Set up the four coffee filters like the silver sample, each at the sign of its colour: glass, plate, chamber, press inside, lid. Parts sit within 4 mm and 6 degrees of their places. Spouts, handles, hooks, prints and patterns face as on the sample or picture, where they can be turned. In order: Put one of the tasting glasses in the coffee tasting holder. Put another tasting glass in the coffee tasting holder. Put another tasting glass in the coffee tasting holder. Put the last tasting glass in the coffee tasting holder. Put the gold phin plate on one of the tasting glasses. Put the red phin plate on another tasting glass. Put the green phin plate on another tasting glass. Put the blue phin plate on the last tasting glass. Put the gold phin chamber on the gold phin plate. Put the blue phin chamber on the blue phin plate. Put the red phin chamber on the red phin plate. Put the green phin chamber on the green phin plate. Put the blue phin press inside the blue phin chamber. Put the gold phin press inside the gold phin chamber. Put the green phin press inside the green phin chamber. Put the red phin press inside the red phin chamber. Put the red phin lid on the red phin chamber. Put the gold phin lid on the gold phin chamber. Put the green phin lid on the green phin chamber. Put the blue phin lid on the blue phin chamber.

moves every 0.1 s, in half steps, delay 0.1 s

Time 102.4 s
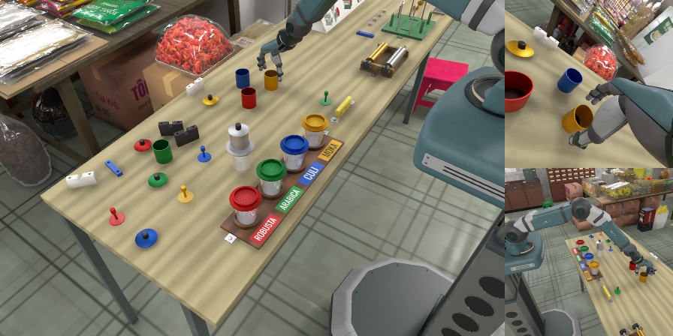C546 R509682537500600501441499581074t515503624i524591625m506592625e566567466

R500520500t500506500i500495500m500495500
Rt500505500i500495500m500495500
Rt500505500i500495500m500495500
Rt500505500i500495500m500495500
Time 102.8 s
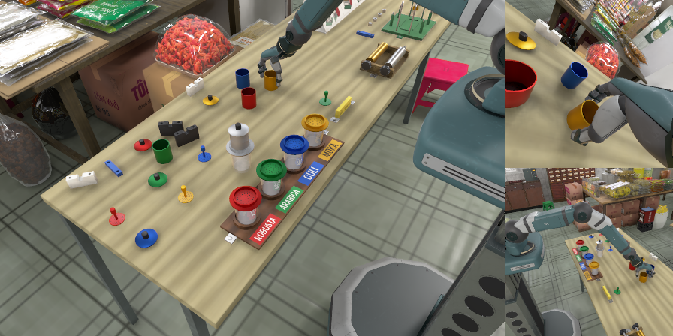C546 R509686537499600501441499581061t515510624i524585625m506586625e566569466

Rt500504500i500495500m500495500
Rt500504500i500495500m500495500
Rt500504500i500495500m500495500
R500500500t500504500i500495500m500495500
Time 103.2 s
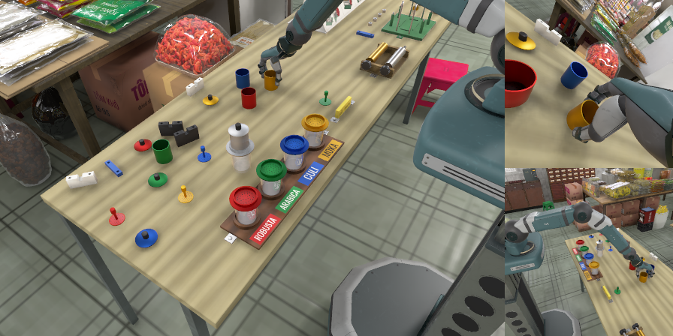C546 R509686537499600501441499581049t515515624i524579625m506580625e566569466

Rt500504500i500495500m500495500
Rt500499500i500495500m500495500
Rt500501500i500499500m500499500
Rt500506499i499498499m500499499
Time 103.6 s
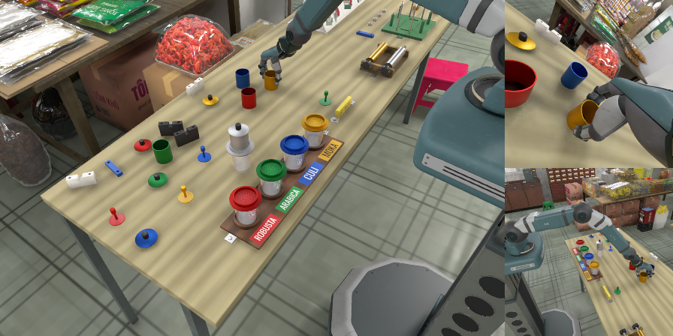C546 R509686537499600501441499581044t515515624i524574626m506575625e566569466

Rt501512499i499498499m500498499
Rt501512499i499496499m500497499
Ri500494500m500495499
R501496498
